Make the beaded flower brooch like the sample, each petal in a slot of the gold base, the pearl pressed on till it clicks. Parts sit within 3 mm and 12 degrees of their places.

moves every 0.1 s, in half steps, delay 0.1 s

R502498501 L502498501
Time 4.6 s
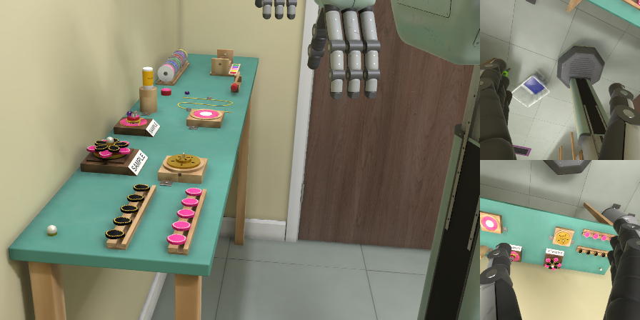C523 R516535524501600500522500402126t500425645i523574647m500574647r477574647e527448597 L533545433500600500479500598126t500576645i523426647m500426647r477426647e596446398

Ri500503499r500503499
Ri500511495r500511495
R503500502i500517491r500517491
Ri500519489r500519489
Ri500516489r500516489
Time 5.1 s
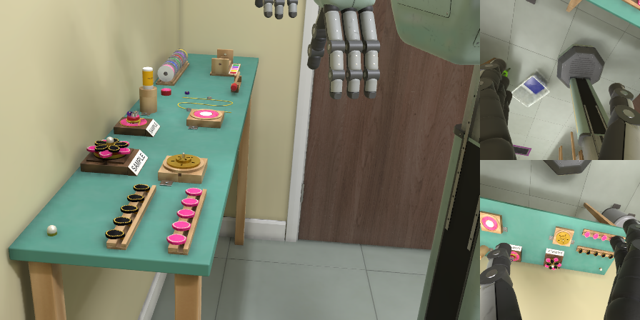C523 R516535524501600500522500402126t500425645i523586641m500574647r477586641e527448597 L533545433500600500479500598126t500576645i523426647m500426647r477426647e596446398

Ri500512491r500512491
Ri500508493r500508493
Ri500505496r500505496
hold
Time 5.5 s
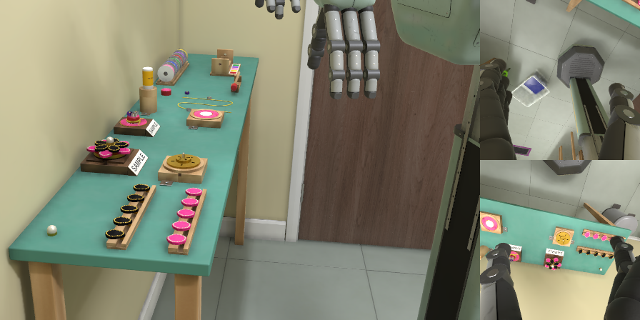C523 R516535524501600500522500402126t500424645i523601630m500574647r477601630e527448597 L533545433500600500479500598126t500576645i523426647m500426647r477426647e596446398

B502503500
B506511501
B512521502
L500502493 B519531502
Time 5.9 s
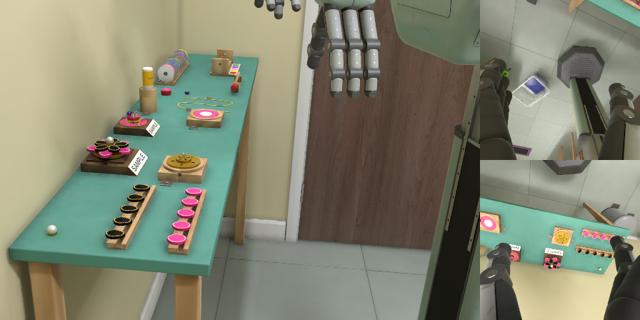C523 R515535522501600499522499402126t500424645i523603629m500574647r477603629e526448595 L533544431500600499479501598126t500576645i523426647m500426647r477426647e596446396

B524540502
B529548503
B531553504
B533556504
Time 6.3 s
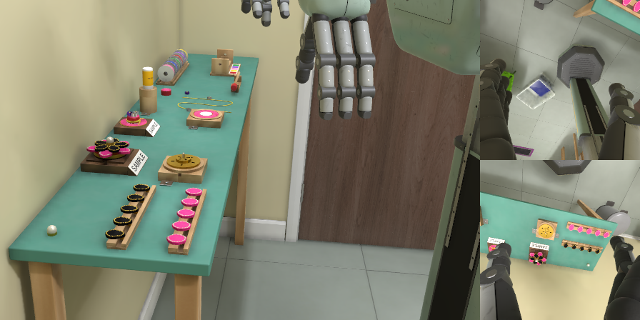C523 R508535500501600500523500403126t500424645i523603629m500574647r477603629e519448576 L526545409500600500478500597126t500576645i523426647m500426647r477426647e590447378

B532556504
B531554504
B530550504
B527544503
